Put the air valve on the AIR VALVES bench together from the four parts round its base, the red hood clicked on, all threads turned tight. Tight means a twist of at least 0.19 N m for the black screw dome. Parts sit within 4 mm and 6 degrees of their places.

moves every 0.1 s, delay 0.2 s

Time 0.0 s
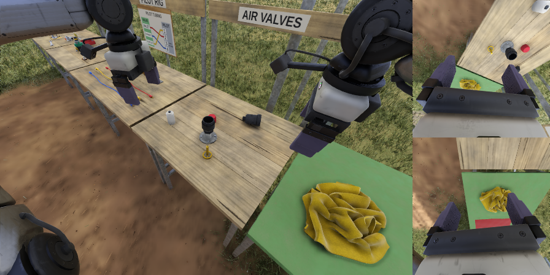C547 R550555305496600508552495585094e582533229 L457556346505600502531497595094e384518305 E543547

hold
B500502502
B500509506
B500518512
B500527519
B500535525
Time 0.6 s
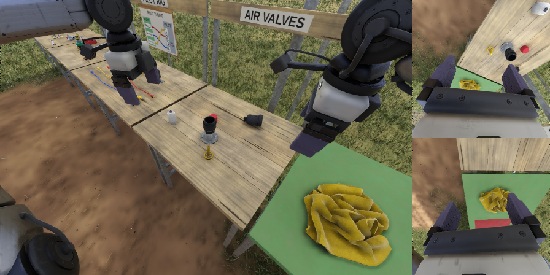C547 R550555305496600508552495585094e582533228 L457557346505600502531497595094e385518305 E543547

B501543531
B502551535
B504557540
B506563543
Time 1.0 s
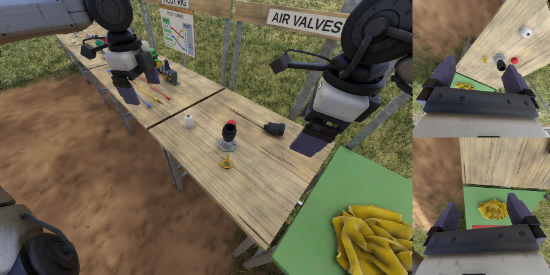C547 R550555305496600508552495585094e584533226 L457557346505600502531497595094e387518305 E543547

B508567546
B510569548
B513570550
B516570550
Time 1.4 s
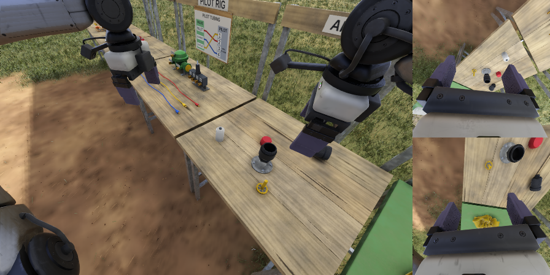C547 R550555305496600508552495585094e584533224 L457557346505600502531497595094e388518304 E543547

B519569549
B521566548
B521562546
B521557543
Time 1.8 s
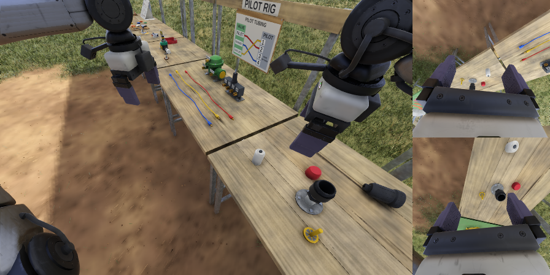C547 R550555305496600508552495585094e584533224 L457556346505600502531497595094e387518303 E543547

B522551538
B521544534
B518537529
B515529524
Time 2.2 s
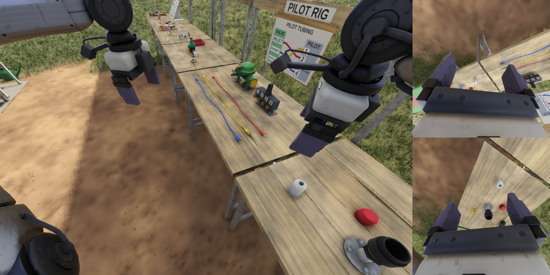C547 R549555305496600508552495585094e583533225 L457556346505600502531497595094e386518304 E543547

B512522517
B508514511
hold
hold
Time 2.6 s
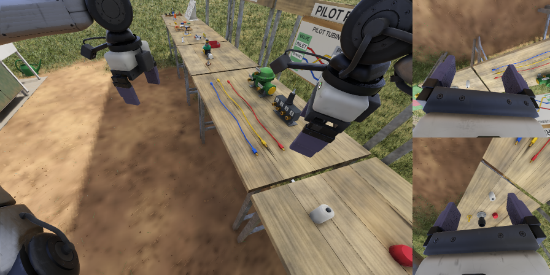C547 R550555305496600508552495585094e582533228 L457556346505600502531497595094e385518305 E543547

hold
hold
hold
hold
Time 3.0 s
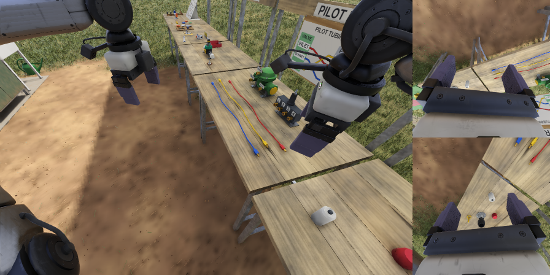C547 R550555305496600508552495585094e582533229 L457557346505600502531497595094e384518306 E543547

hold
E499500
E488501
E465502
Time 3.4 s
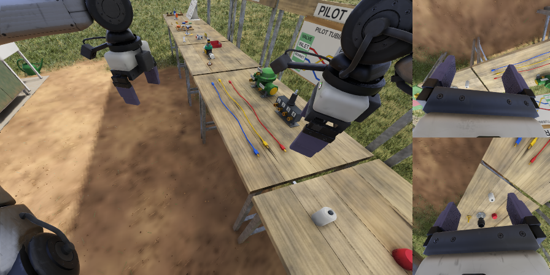C547 R550555305496600508552495585094e582533229 L457557346505600502531497595094e384518305 E543547

E433505
E401507
E374509
E353510
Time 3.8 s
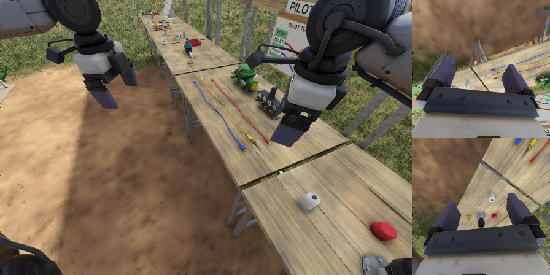C548 R537554312495600507538495593094e581533243 L438556338504600503514497599094e373518285 E534548

E342511
E340511
E349510
E366509
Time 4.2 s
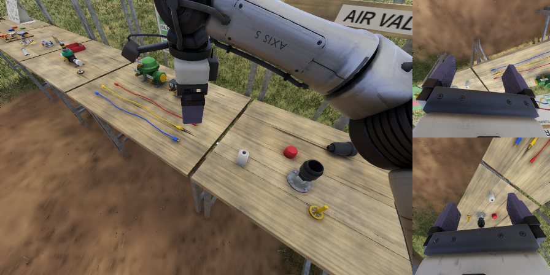C550 R483554319492600503478495597094e559532288 L388555284502600505455497589094e365517204 E499550

E392508
E424505
hold
hold
